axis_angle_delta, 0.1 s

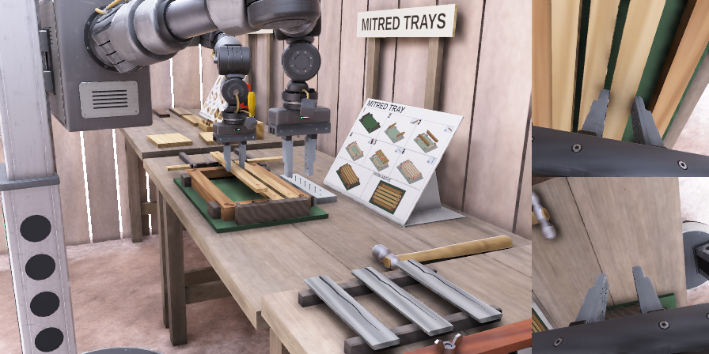R 344 -432 187, 0 0 -100, -99 16 0, 32. L 405 -2 94, 0 0 -100, -99 13 0, 29. Base. Camera -176 -1259 434, 46 85 -26, 88 -47 0

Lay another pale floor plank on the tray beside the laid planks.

right position: 0.0 0.1 0.0; rotation: -0.90 0.42 -0.11 0.1
left position: -0.1 -0.3 0.0; rotation: 0.29 0.33 0.90 0.7; gripper: 1.8
base: 0.0 0.0 0.0
